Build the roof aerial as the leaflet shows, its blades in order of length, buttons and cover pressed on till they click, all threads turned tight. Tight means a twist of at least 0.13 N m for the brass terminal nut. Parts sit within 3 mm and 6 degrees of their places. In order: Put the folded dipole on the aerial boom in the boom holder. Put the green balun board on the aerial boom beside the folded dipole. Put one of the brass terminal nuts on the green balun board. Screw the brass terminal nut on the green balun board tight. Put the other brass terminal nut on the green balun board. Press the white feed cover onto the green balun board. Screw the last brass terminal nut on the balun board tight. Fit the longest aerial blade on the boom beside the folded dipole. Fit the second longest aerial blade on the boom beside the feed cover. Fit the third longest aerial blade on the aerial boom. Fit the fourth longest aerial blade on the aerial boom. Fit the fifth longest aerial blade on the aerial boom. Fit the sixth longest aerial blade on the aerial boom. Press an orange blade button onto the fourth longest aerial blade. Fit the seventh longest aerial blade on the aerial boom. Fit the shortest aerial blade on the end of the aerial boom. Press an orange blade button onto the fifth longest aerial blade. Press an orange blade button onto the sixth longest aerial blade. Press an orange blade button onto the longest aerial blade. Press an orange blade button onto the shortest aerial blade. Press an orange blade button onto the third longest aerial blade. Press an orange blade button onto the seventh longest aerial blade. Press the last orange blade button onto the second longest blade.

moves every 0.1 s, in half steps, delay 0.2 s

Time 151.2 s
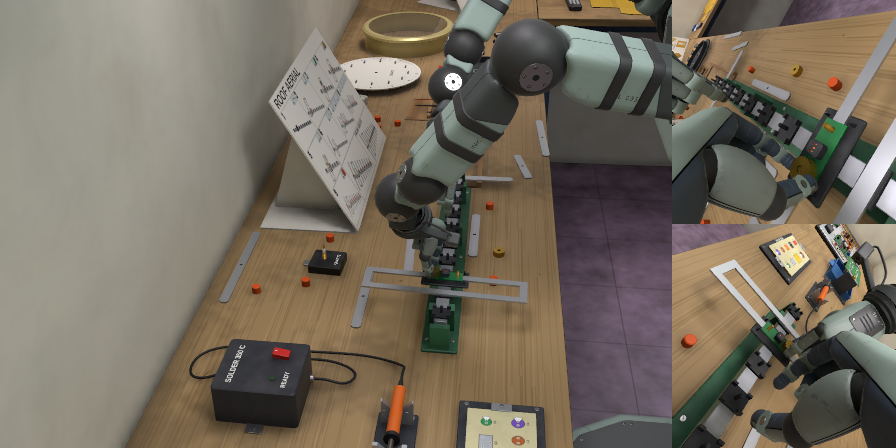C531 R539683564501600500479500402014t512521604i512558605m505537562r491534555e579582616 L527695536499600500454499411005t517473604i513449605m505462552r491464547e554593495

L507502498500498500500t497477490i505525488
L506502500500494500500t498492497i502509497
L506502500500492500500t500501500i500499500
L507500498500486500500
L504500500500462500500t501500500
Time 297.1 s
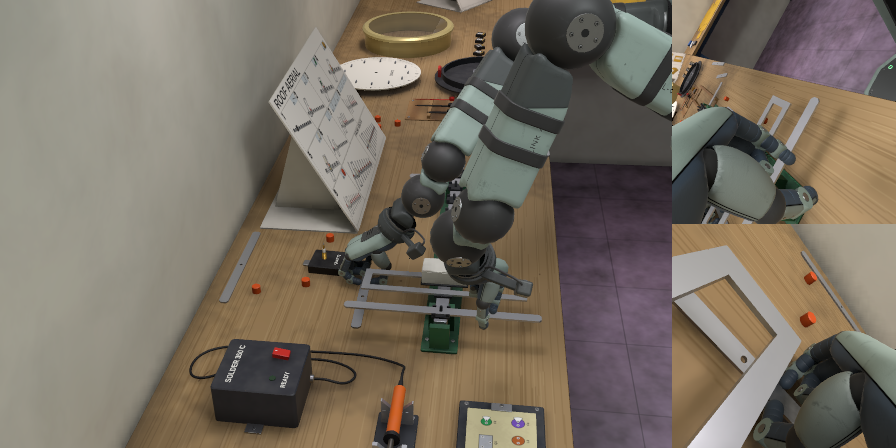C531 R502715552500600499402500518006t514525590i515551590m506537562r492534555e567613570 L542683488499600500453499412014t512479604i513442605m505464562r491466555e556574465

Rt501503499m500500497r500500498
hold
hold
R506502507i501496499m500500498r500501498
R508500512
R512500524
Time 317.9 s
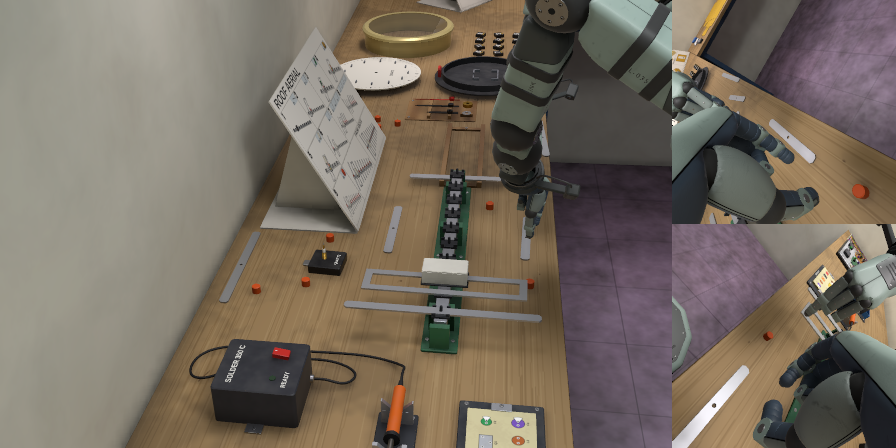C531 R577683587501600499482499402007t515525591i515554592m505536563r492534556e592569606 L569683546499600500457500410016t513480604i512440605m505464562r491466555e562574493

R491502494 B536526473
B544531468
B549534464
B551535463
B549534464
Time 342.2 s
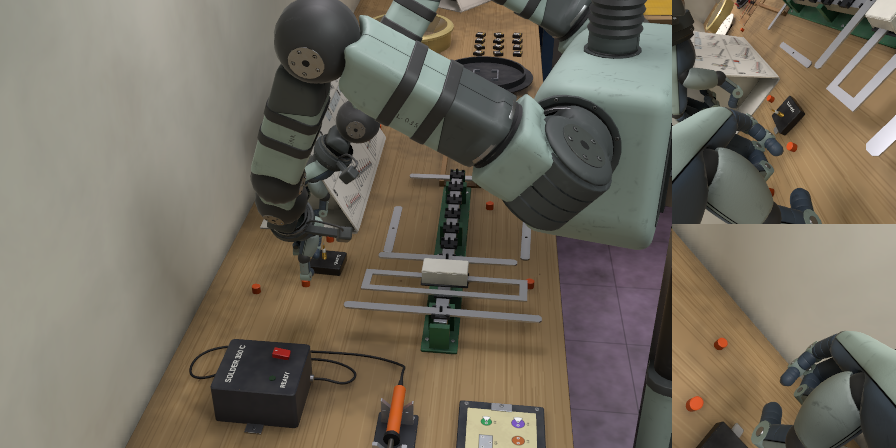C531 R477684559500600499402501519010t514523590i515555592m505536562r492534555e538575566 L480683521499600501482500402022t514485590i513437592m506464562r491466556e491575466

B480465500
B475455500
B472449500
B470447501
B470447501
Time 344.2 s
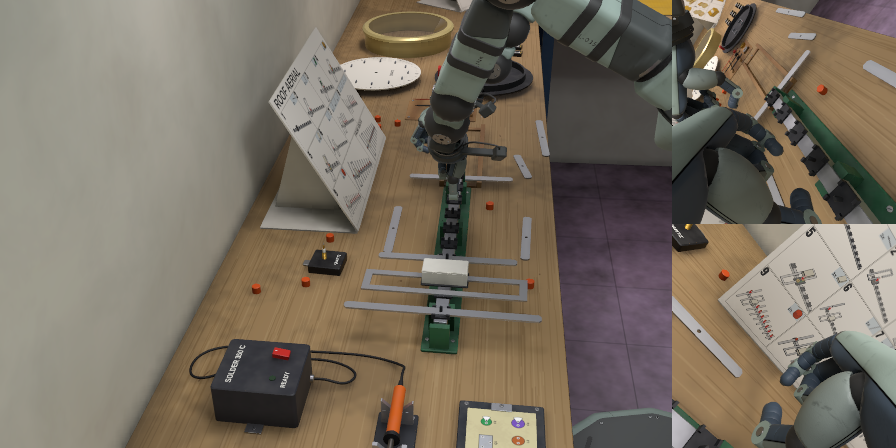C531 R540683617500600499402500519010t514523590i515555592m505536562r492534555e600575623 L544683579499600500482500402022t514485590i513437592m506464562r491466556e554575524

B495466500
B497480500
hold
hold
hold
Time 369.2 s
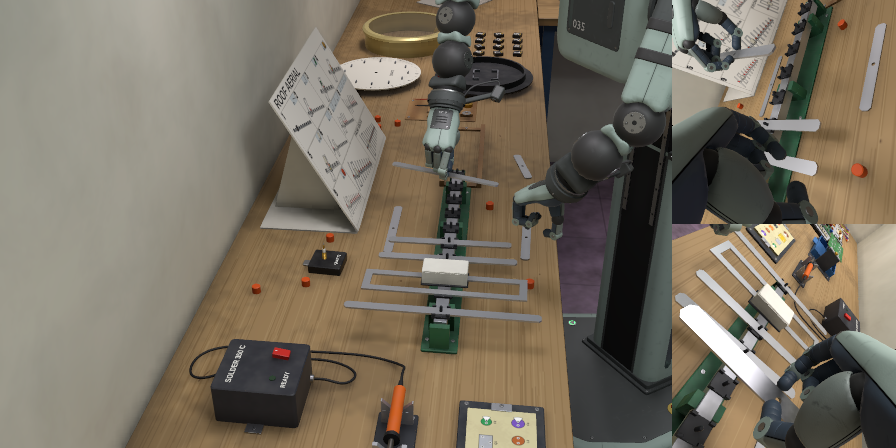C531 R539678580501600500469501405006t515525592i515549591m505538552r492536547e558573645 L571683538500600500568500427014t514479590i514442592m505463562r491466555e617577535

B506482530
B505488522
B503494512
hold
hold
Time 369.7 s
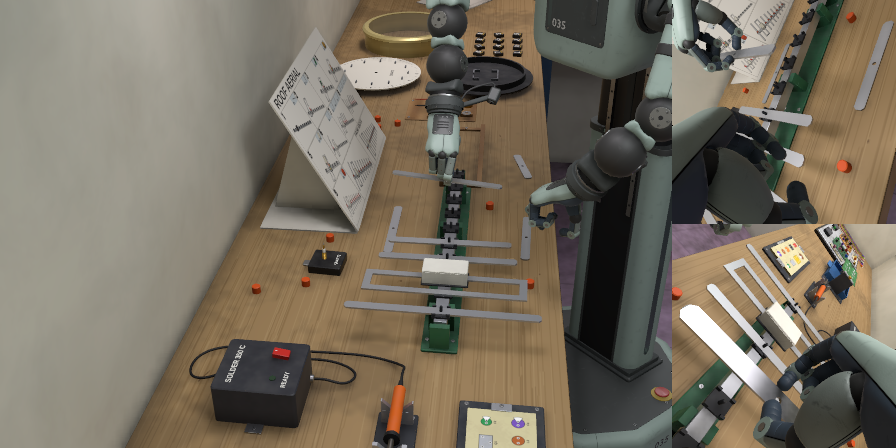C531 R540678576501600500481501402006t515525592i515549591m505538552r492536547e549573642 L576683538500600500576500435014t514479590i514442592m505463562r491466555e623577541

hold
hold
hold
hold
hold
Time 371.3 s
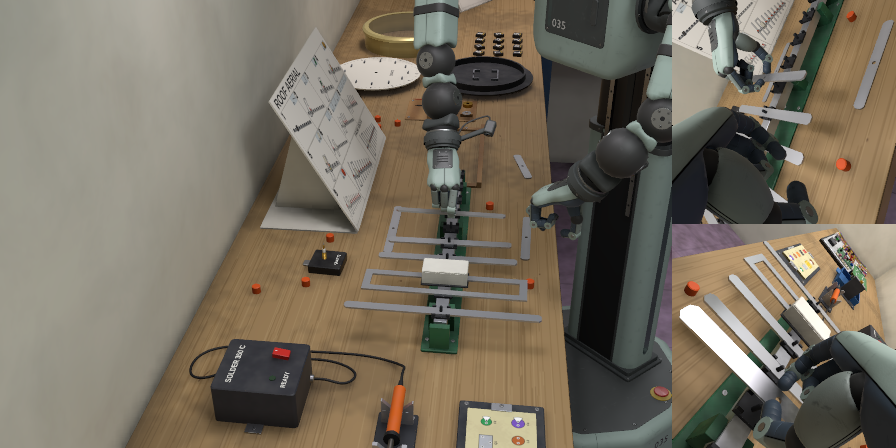C531 R542694573508599493484494402006t515525592i515549591m505538552r492536547e541587638 L576683537500600500576500436014t514479590i514442592m505463562r491466555e623577541

hold
hold
hold
R501500503t500507496i500497499
R501504503
R500506504498498499500
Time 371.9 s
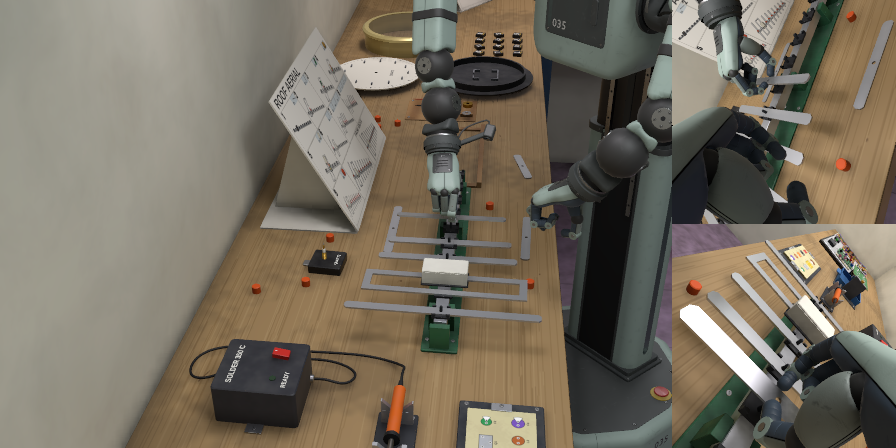C531 R542695573508599492484494402006t515525592i515549591m505538552r492536547e541589638 L576683537500600500576500436014t514479590i514442592m505463562r491466555e623577541

R500508504
R500508504t500505498i501495497
R501506503
R502506501
R501508503
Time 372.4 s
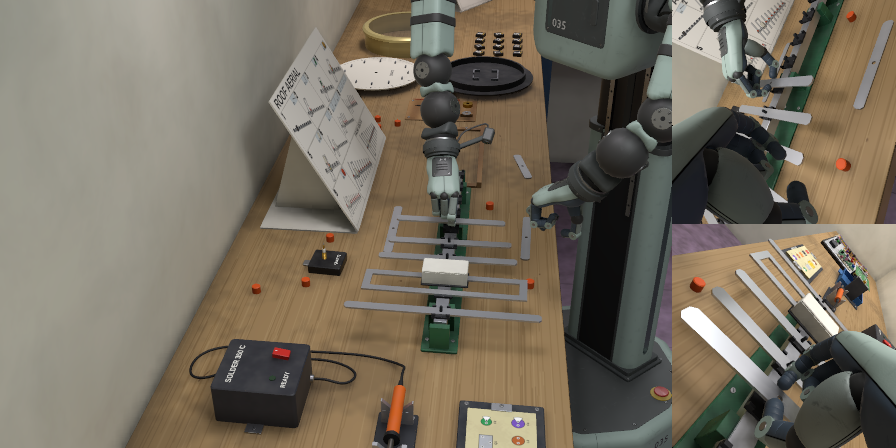C531 R542697573508599492484493401005t514527590i515551592m505538552r492536547e540590638 L576683537500600500576500436014t514479590i514442592m505463562r491466555e623577541

R501510503
R499508502
R499506502
R499506502
R501506503
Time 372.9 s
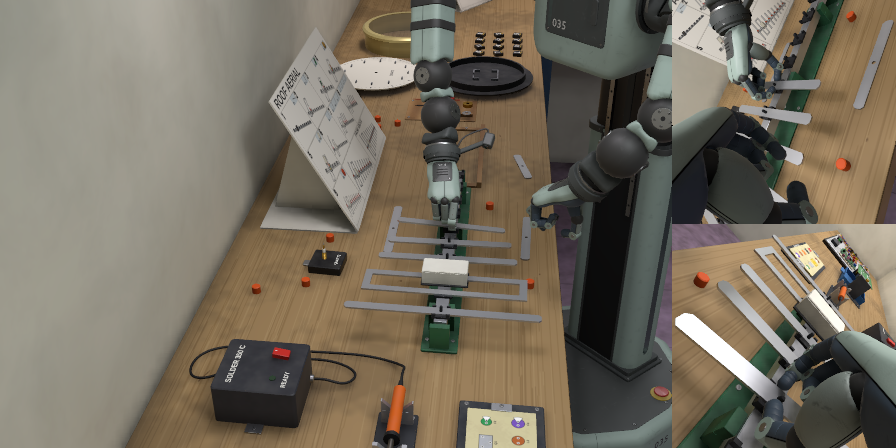C531 R542700573508599492485493401006t514526591i515550592m505538552r492536547e540593637 L576683537500600500576500436014t514479590i514442592m505463562r491466555e623577541

hold
R499498502
R501498503
hold
hold
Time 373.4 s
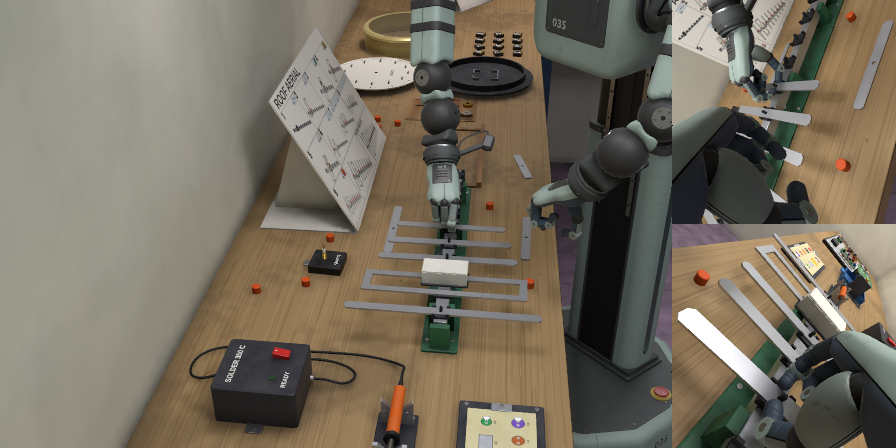C531 R542700573508599492485493401006t514526591i515550592m505538552r492536547e539593637 L576683537500600500576500436014t514479590i514442592m505463562r491466555e623577541

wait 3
Rt500503499i500498499
R501496503t500499500i500501500
hold
Ri500501500
Rt500498500i500502500
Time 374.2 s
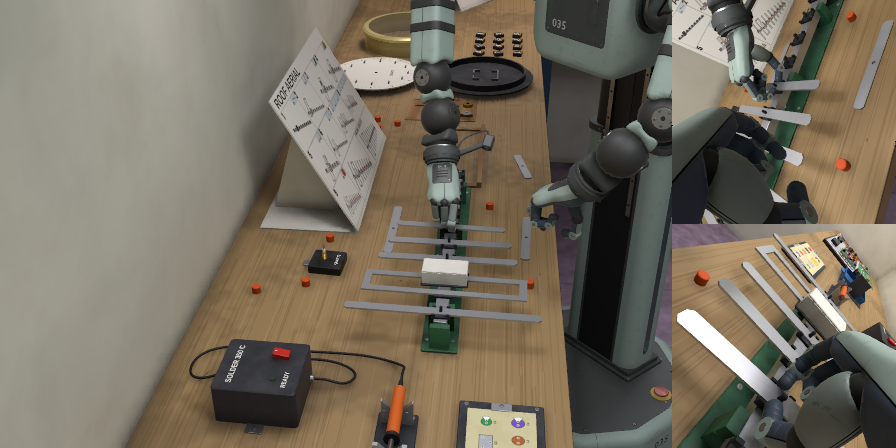C531 R542700573508599492484493401006t514526591i515550592m505538552r492536547e539593637 L576683537500600500576500436014t514479590i514442592m505463562r491466555e623577541

Rt500497500i500502500
Rt500495500i499506500m500500502r500499501
Rt500497500m500499505r500499504
Rr500499505
Rm500500505r500500505
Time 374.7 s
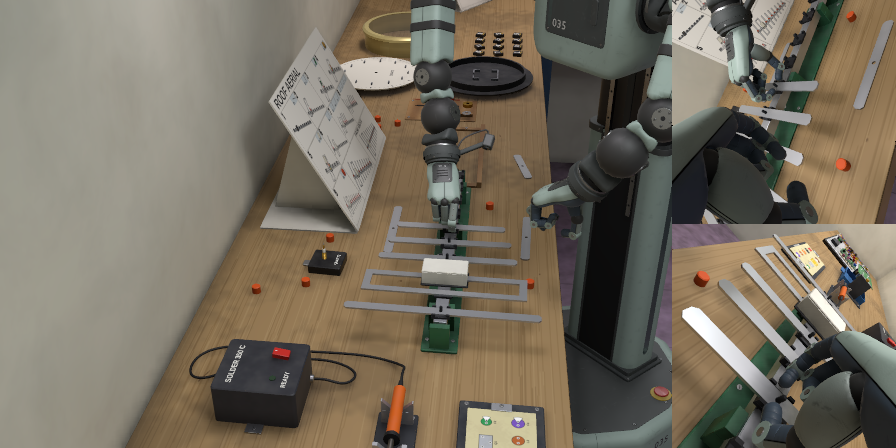C531 R542700573508599492485493401011t514523590i515554592m505538553r492536547e540593637 L576683537500600500576500436014t514479590i514442592m505463562r491466555e623577541

R501494503m500500505r500499504 L497498507t500502500i500498500
R501476503r500499504 L484502518500496500500
R499454502m500500503 L470506533500492500500
R497434503 L456508547500488500500
R487424506502500501500 L444510562500486500500
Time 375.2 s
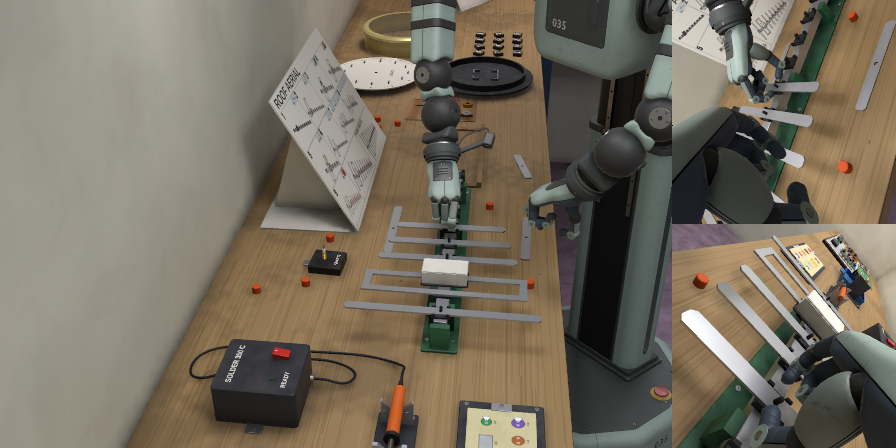C531 R542698573508599492485493401014t514521590i514557592m505537561r492534554e540591638 L575683538500600500577500436016t514480590i514441592m505463562r491466555e622577541

R455424510503500503500 L430514574498484499500
R419438513505500504500 L420516583498480499500
R392462518507500505500 L412518588499478502500
R380484521507500505500 L408518593499478502500
R385498519505500504500 L408518591500478500500
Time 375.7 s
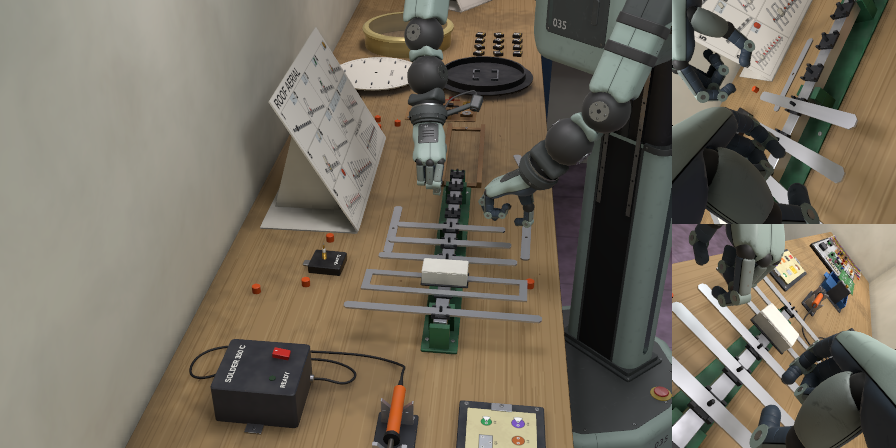C531 R532680574506600494485495401014t514521590i514557592m505537562r492534555e541578645 L558687555500600500585500448017t514481590i514440592m505463562r491466555e609578547

R398504518505500504500 L410518591500478500500
R419510515505500504500 L410520591499478502500
R442516511502502505500 L414522588499478502500
R467520506 L424528580499480502500
R486518503501500503500 L438536566499482502500
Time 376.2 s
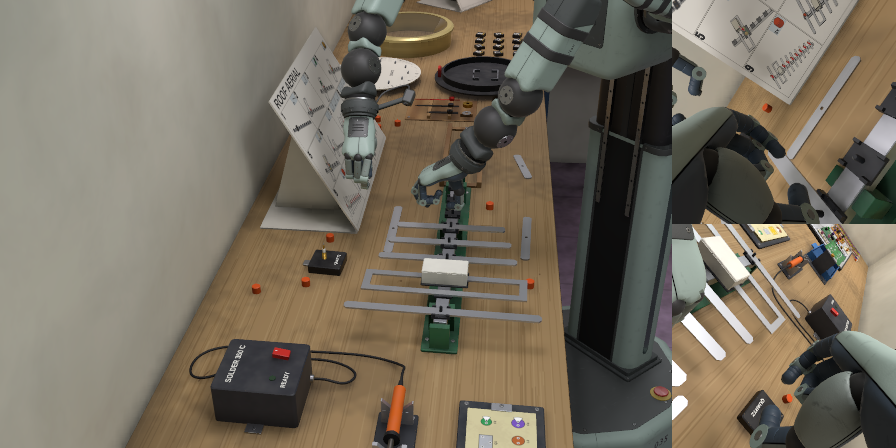C531 R503679579502600500485500401014t514521590i514557592m505537562r492534555e533585649 L532693580500600500594500467017t514481590i514440592m505463562r491466555e590584563

R496510500 L453544548500486500500
L470544531500490500500
R504498500500500500500 L485536516
L494524509
L499512502
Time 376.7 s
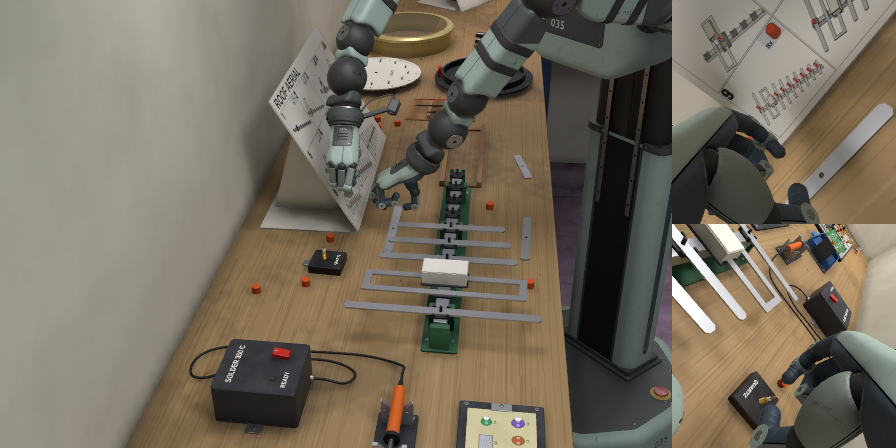C531 R497683580501600500485500401014t514521590i514557592m505537562r492534555e531589649 L517702595500600500598500481017t514481590i514440592m505463562r491466555e578597577

hold
hold
hold
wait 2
R503498497 L504496500
hold
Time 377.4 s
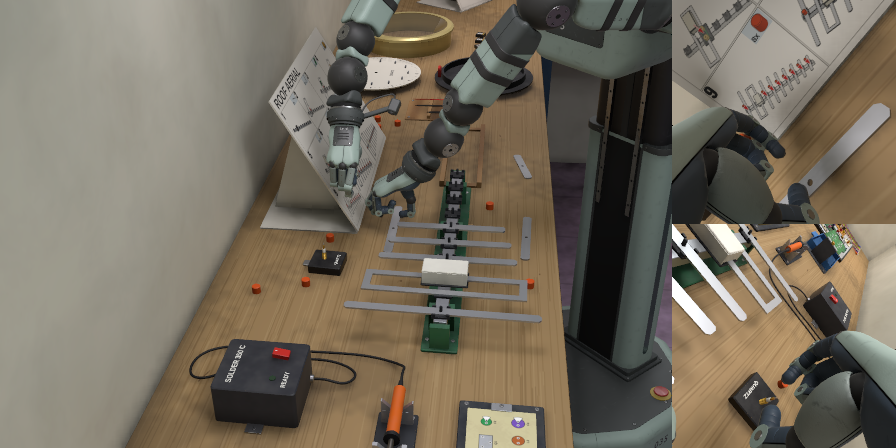C531 R498683580501600500485500401014t514521590i514557592m505537562r492534555e531589649 L515707597500600500598500482017t514481590i514440592m505463562r491466555e577600578

R504498500 L503498499
hold
hold
L504510501
L503520503
L503526503501500503500
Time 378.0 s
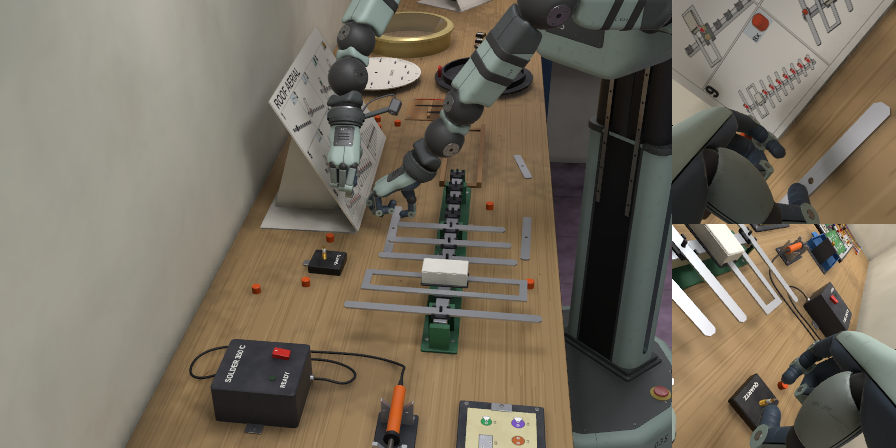C531 R498683580501600500485500401014t514521590i514557592m505537562r492534555e531589649 L515707597500600500598500482017t514481590i514440592m505463562r491466555e577600578

L504526501
L503520499
L502514501
L502506501
hold
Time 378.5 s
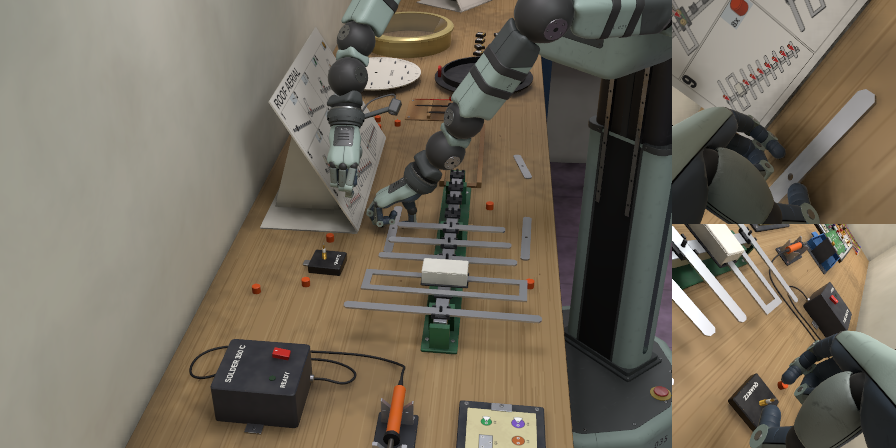C531 R498683580501600500485500401014t514521590i514557592m505537562r492534555e531589649 L515713597499600500598501482017t514481590i514440592m505463562r491466555e576606578

R502500501
hold
Lt500499500i500501500
Lt500495500i500504500
hold
L504504500i501504501
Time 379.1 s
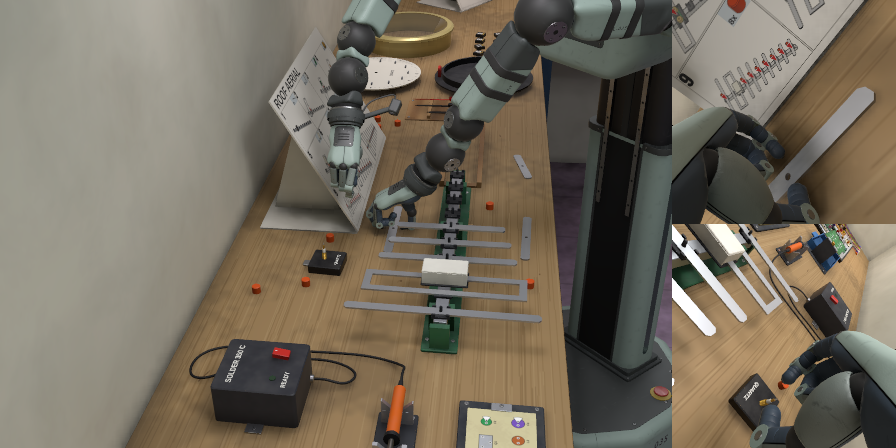C531 R498683580501600500485500401014t514521590i514557592m505537562r492534555e531589649 L515713597498600500598502482016t514481590i514441591m505463562r491466555e576607578

Lt501498500i501504501
Li501504501
Lt501498501i500504501
Lt500497501i500504501
Lt500497500i500504500
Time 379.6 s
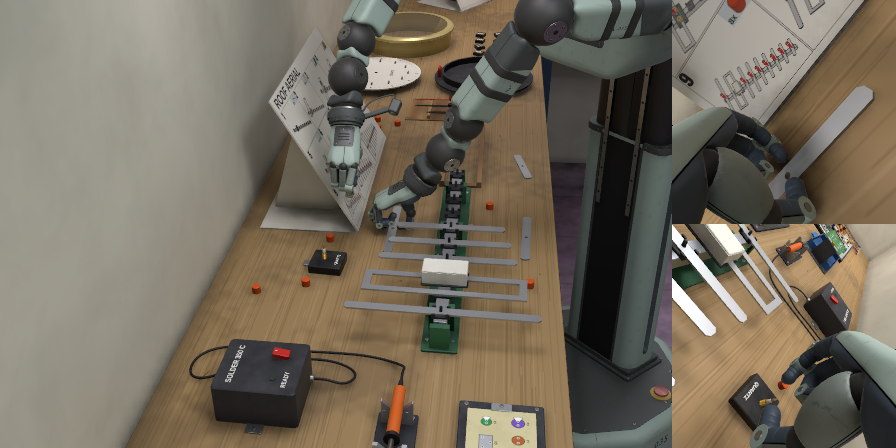C531 R498683580501600500485500401014t514521590i514557592m505537562r492534555e531589649 L515714597498600500598502482008t514476590i515447591m505463562r491466555e576607578

Lt500497500i500502500
Lt500500499
Lt500498498i500503498m500500498r500500498
Lm500500497
Lt501497499i501504499r500500498
Lt501496499m500500497r500500498
Li501505499r500500498
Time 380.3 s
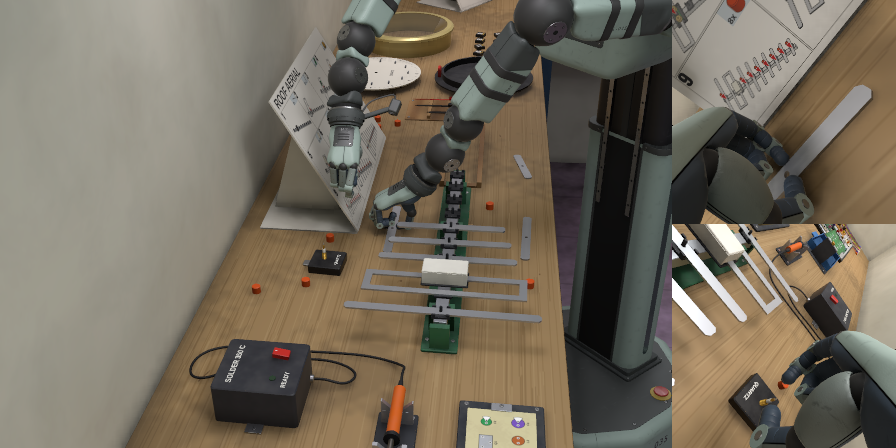C531 R498683580501600500485500401014t514521590i514557592m505537562r492534555e531589649 L515714597498600500598502482006t514474590i515449591m505463560r492466553e576607578

Lm500500497r500500498
R503498503t500498500i500502500
R508494518500492500500 Lm500500497r500500498
R512492539500484500500 Le502512490
R517490560500478500500
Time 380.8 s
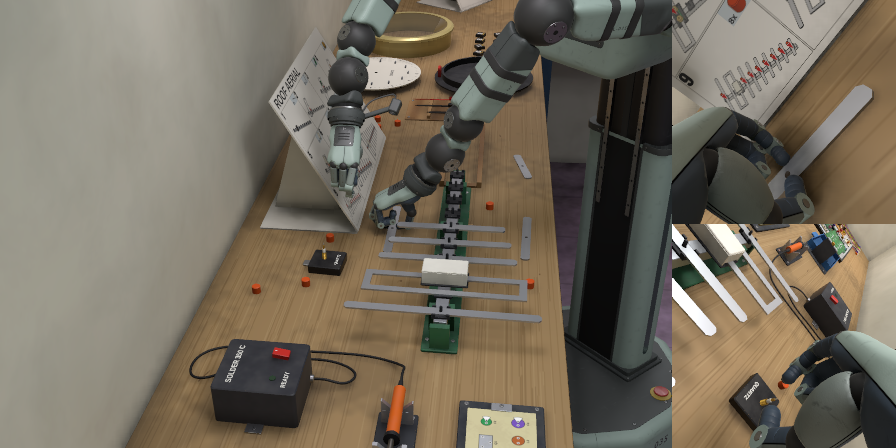C531 R498683580501600500485500401014t514521590i514558592m505537562r492534555e531589649 L515714597498600500598502482005t515474590i516450591m505463556r492466551e576607578

R521486577500472500500 L504502501m500499498r500499498e503514486
R528482597500462500500 Le504508491
R531480611500456500500 L504500500
R534480621501452498500 L504492501
R537478624501450498500 L504480501r500499499
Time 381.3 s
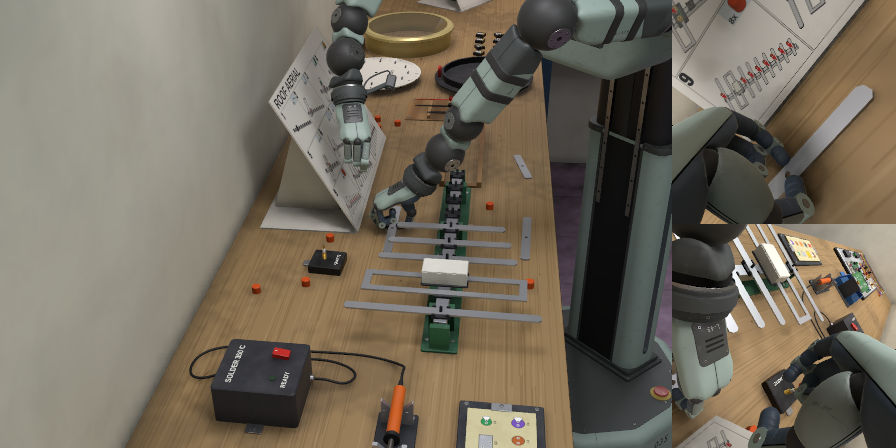C531 R504679601500600500513500401017t514519590i514559592m505537562r492534555e529581659 L515714597499600500598502482006t515474590i516450591m505462553r491465548e577608575

R538476627501450498500 L503462499
R537478629502450501500 L503446499t500494498i500505498
R537478629502450501500 L503426499
R539478629503450499500 L503412499
R541478626503450499500 L501402496
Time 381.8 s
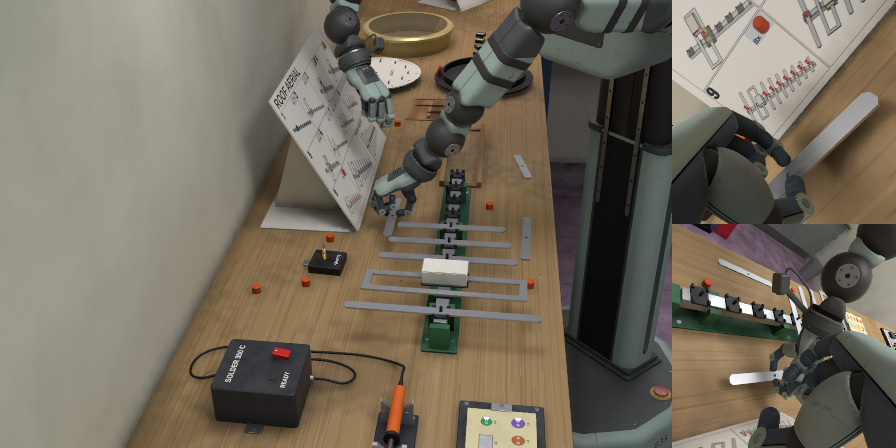C531 R513674635500600500555500417017t514519590i514559592m505537562r492534555e529571674 L515704597499600500598501482006t515474590i515450592m505462553r491464547e578601575

R547482615501448498500 L501396492
R568502557501448498500 L501400475501500498500
R585522491503448499500 L501410449
R585532432504450501500 L500438423
R574536400502452501500 L499462403
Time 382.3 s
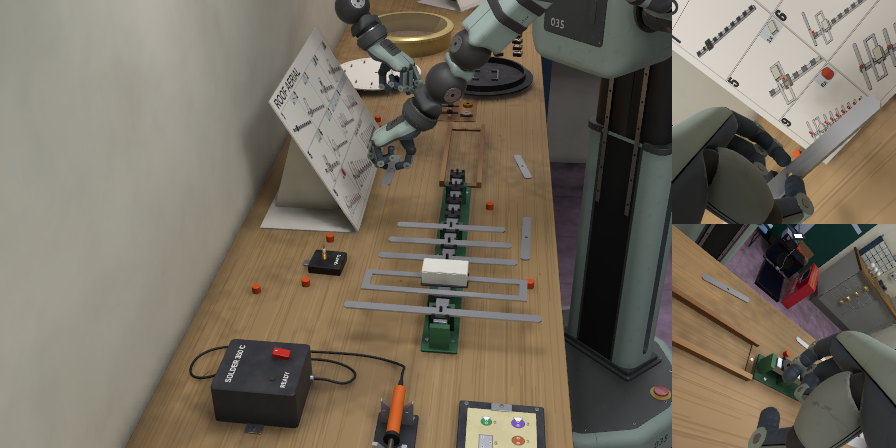C531 R527671659501600499587499451017t514519590i514559592m505537562r492534555e534564675 L515678594499600500598501482006t514474591i515450592m505462553r491464547e586580574

R568540392502466501500 L499480394
R566540393500484500500 L501492395
R567538395498494499500 L501498399
R569538396 L501500399498500499500
R568540393e508544454 L500504401
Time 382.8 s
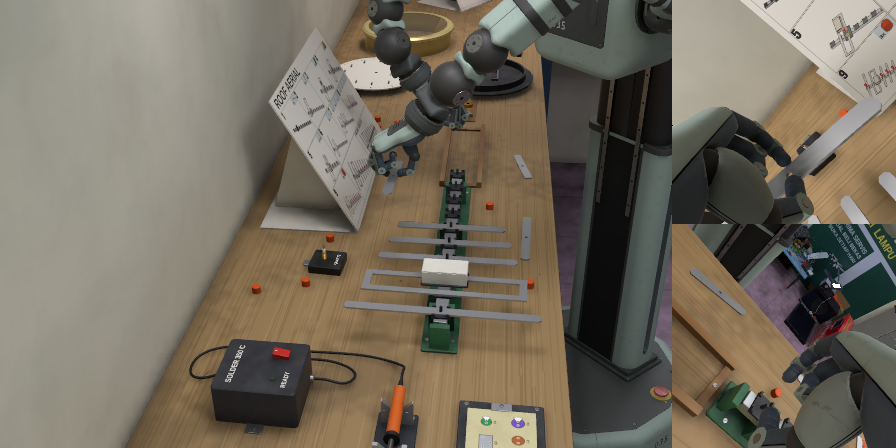C531 R546682632501600501598499480017t514519590i514559592m505537562r492534555e541571651 L514671566500600501598501482006t514474591i515450592m505462553r491464547e594577563

R567540391e499548465 L500510408
R566538393e489556472 L500516425
R564538396e489564472 L500522444
R561538406e494568472 L501522470500500500500
R556538419e498572471 L503522488
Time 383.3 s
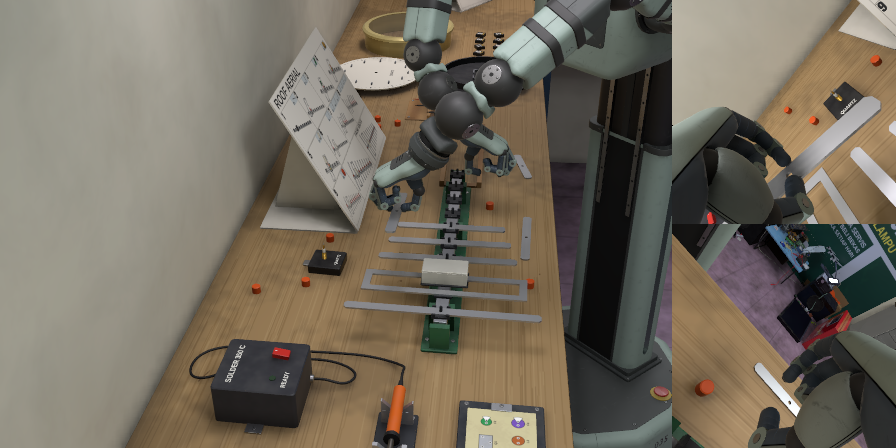C531 R564693602501600501598499480017t514519590i514559592m505537562r492534555e543583639 L514674542500600500598500482006t514474591i515450592m505462553r491464547e596586554

R547538441e504566474 L501512498
R537540461e504562480 L501502503
R524536482499500502500e497552490
R512528496e495538496
R506514502e496520500 Lt500495498i501506497
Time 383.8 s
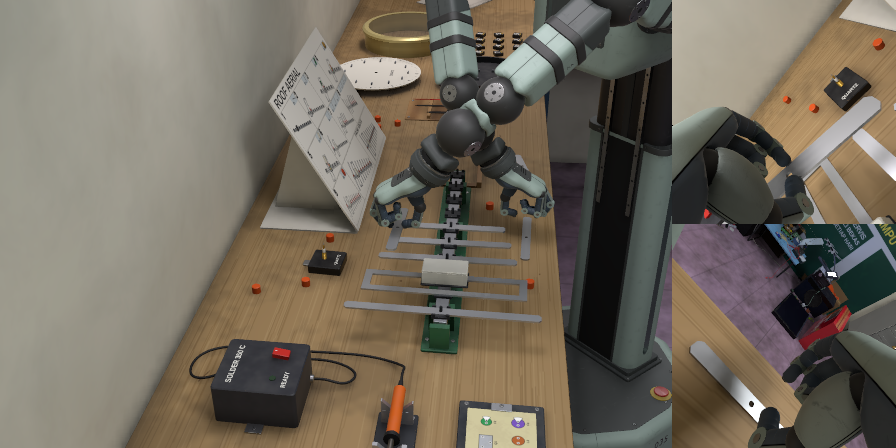C531 R577704584501600501598499480017t514519590i514559592m505537562r492534555e543601632 L514678539500600500598500482006t514474591i515450592m505462553r491464547e595591552

hold
hold
hold
hold
hold
R499500504 L500498504
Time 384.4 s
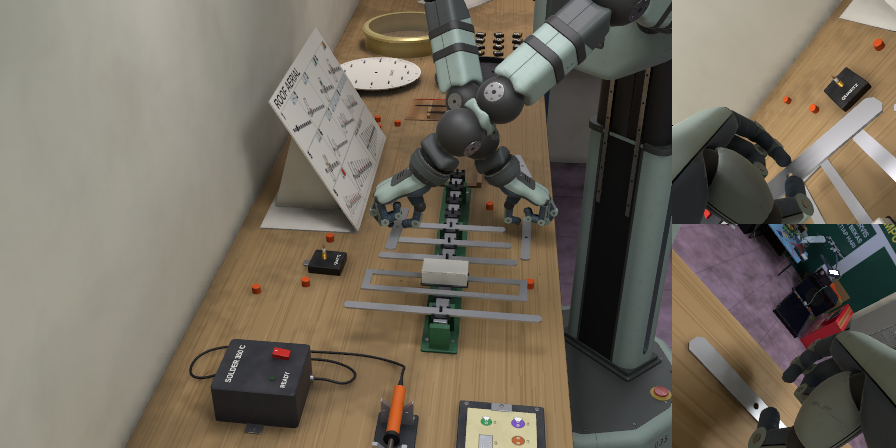C531 R578707584500600501598500480017t514519590i514559592m505537562r492534555e542605631 L514678539500600500598500482006t514474591i515450592m505462553r491464547e595591552

R498500506 L500498506
hold
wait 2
R501510503500502500500
R501522503
R503526503500502500500
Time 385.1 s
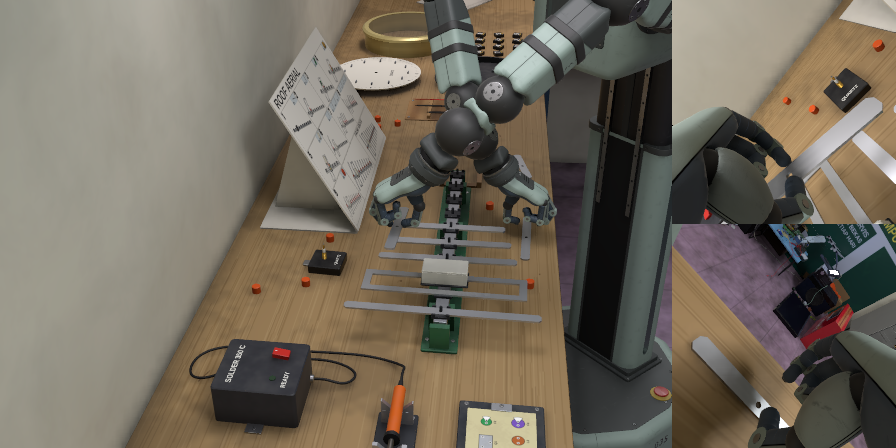C531 R578707584501600500598500480017t514519590i514559592m505537562r492534555e542605631 L514678539500600500598500482006t514474591i515450592m505462553r491464547e595591552

R503526503498502499500
R501522503498502499500
R501514503
R501506503
hold
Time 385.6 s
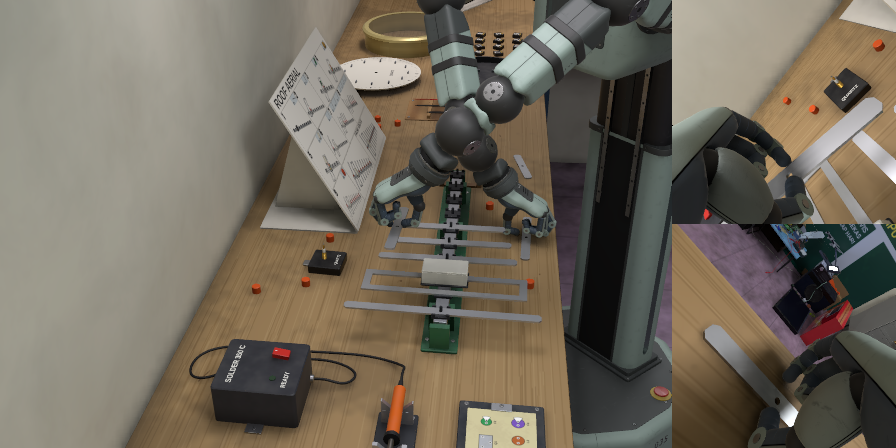C531 R578713584501600500598499478017t514519590i514559592m505537562r492534555e542611631 L514678539500600500598500482006t514474591i515450592m505462553r491464547e595591552

hold
Rt500503500i500497501
Rt500505500i500496501
R500504504i500496501
R499504504i500496500
Rt500502500i500496500
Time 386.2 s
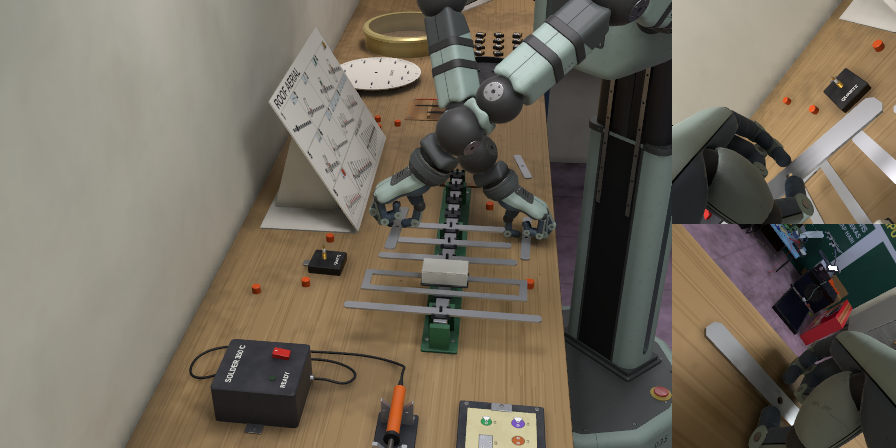C531 R578714584501600500597499478013t514521590i514557591m505537562r492534555e543612631 L514678539500600500598500482006t514474591i515450592m505462553r491464547e595591552

Ri500496501
Rt500502500i500496501
Rt500503500i500496501
Ri500496501
R499502504t501500500i500499500
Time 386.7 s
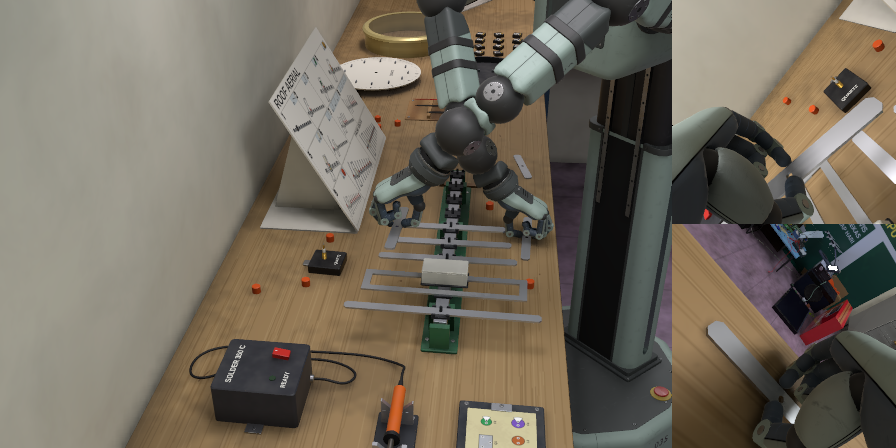C531 R578714584501600500597499478007t514525590i515552591m506537562r492534555e543612631 L514678539500600500598500482006t514474591i515450592m505462553r491464547e595591552

Rt501502499i501498499m500500498r500500499
Rt501503498m500500497r500500497
Rt500504499i500496499
Ri500496499m500500497
Rr500500498
Rm500500497r500500498
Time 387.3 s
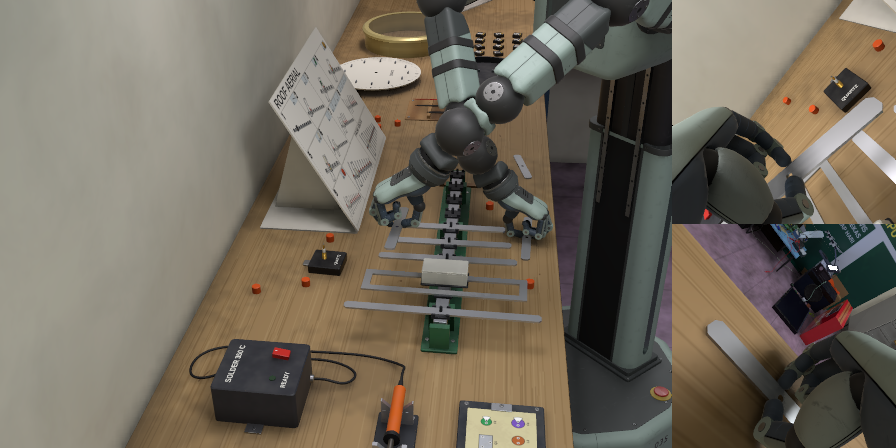C531 R578714584501600500597499478006t515526590i515551591m506537560r492534553e543612631 L514678539500600500598500482006t514474591i515450592m505462553r491464547e595591552

hold
R499496504m500500498r500501498 L506500511501508498500
R499486502 L514504525501520498500
R501468503 L523506541501534498500
R503446503t501506498i501495498m500500498r500501499 L531508553501546496500
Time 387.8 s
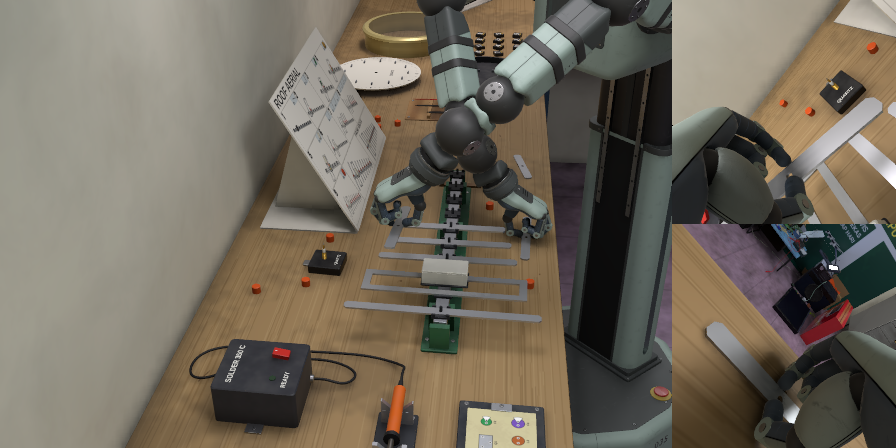C531 R578714584501600500597499478006t514526590i515550591m506537556r492535550e542611631 L514678540501600500598499479006t514474591i515450592m505462553r491464547e595591552

R501426503 L537510560502552494500
R501410503r500501498 L536512561504552495500
R501410503500510500500 L536512561504552495500
R502424501500530500500 L536512561502554494500
R501440503502546501500 L534510561502554494500
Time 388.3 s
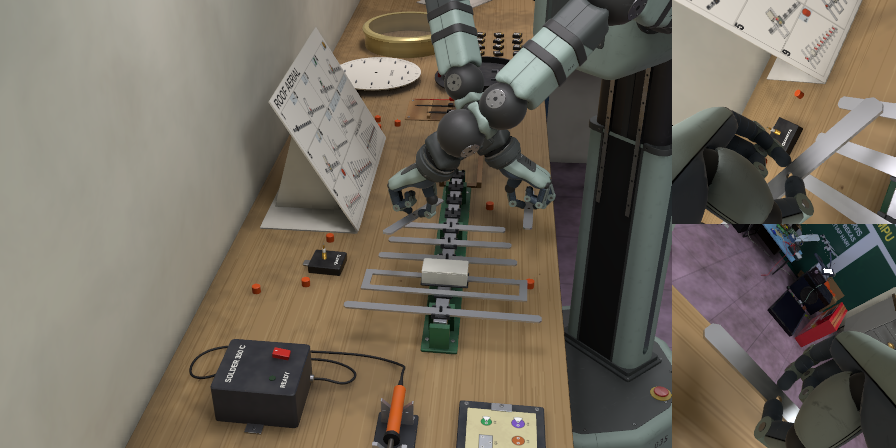C531 R578698584501600500597499478005t515526591i515550592m506537554r492536548e542598633 L522681553504600501581497442006t514474591i515450592m505462553r491464547e595591553

R499446502500554500500 L536510561502554494500
R499452502500550500500m500501499e482468536 L536512561504552495500
R501462503500540500500 L536512561504552495500
R502474501500528500500 L535514559502552494500
L535518559502552494500
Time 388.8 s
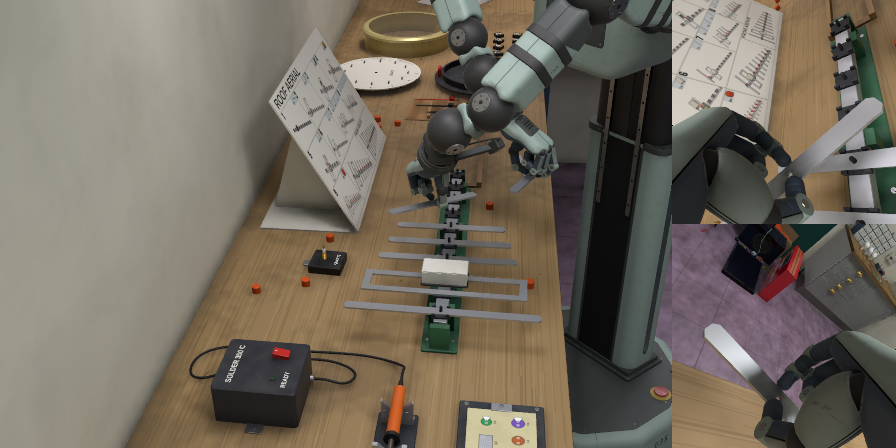C531 R578681584501600501579500439006t515526591i515550592m506538553r492536547e538584643 L533685571510600500538496408006t514474591i515450592m505462553r491464547e590593557

L534522556502552494500
L530526550502550494500
L523528539504538495500
L516528524501522496500
L508520512501510498500
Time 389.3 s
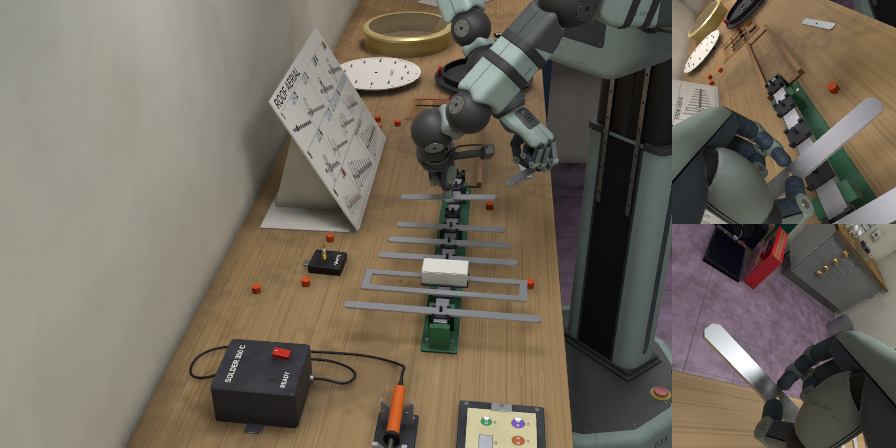C531 R578678584501600501573500432006t515526591i515550592m506538553r492536547e538581645 L541691585514599496491497400006t514474591i515450592m505462553r491464547e583597567

L505508504500502500500
hold
R501498503
L501498503
L501500503
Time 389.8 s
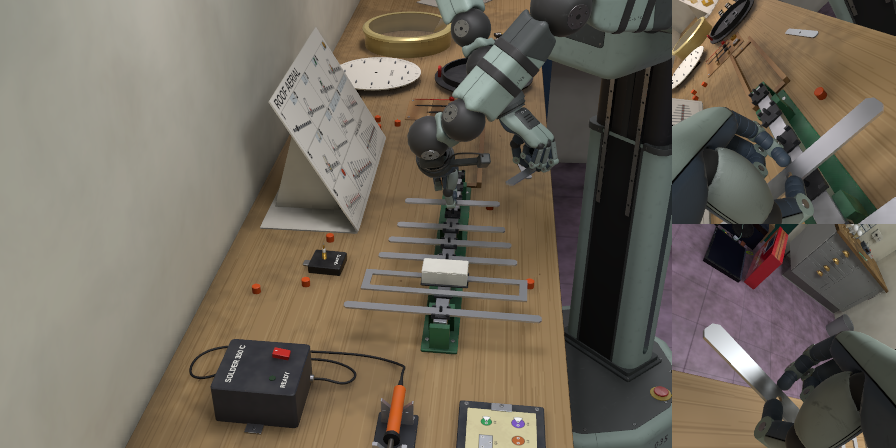C531 R578678584501600501574500432006t515526591i515550592m506538553r492536547e538581645 L543695587515599495484498401006t514474591i515450592m505462553r491464547e581600570

L502502501
L503504499499500502500
L503506497
L504506500
L504506501
L501508503
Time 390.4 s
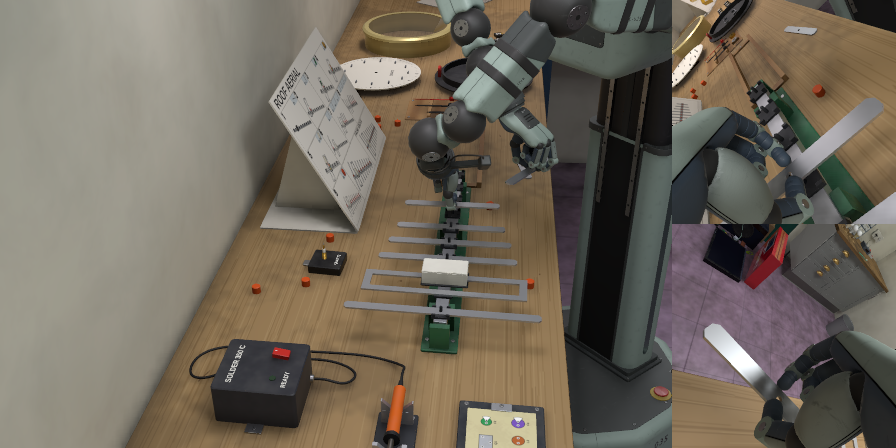C531 R578678584501600501574500432006t515526591i515550592m506538553r492536547e538581645 L543696586514599495484497401006t514474591i515450592m505462553r491464547e580601569

L501508503
L502508501
L502508501
L504508501
L504508501
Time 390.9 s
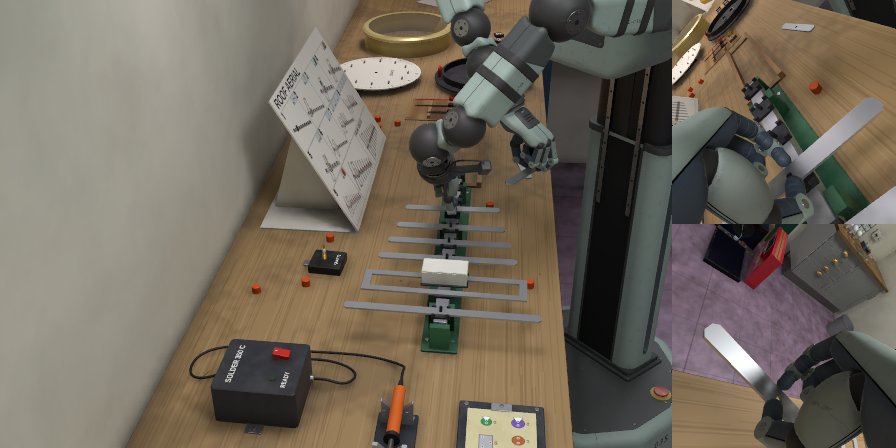C531 R578678584501600501574500432006t515526591i515550592m506538553r492536547e538581645 L543698586514599495484497401006t514474591i515450592m505462553r491464547e580603569

hold
L501502503
hold
hold
L502498501t501496499i501504498
